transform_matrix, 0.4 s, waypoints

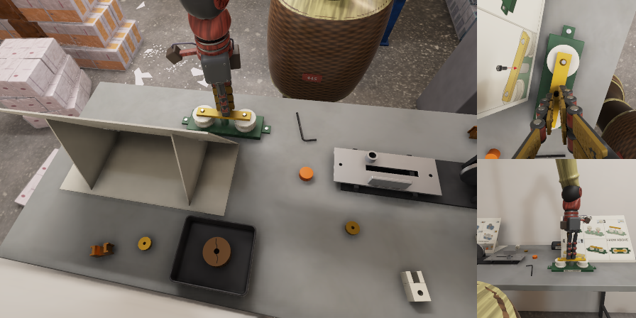R 473 -189 75, -1 0 -100, -93 -36 1, 8. Camera 865 0 567, -46 -20 -87, -29 96 -7
matrix: 0.361 -0.933 -0.010 0.473 -0.933 -0.361 0.000 -0.189 -0.004 0.009 -1.000 0.075; gripper: 0.008

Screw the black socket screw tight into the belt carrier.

matrix: -0.372 -0.928 -0.007 0.477 -0.928 0.372 0.005 -0.189 -0.002 0.008 -1.000 0.074; gripper: 0.000
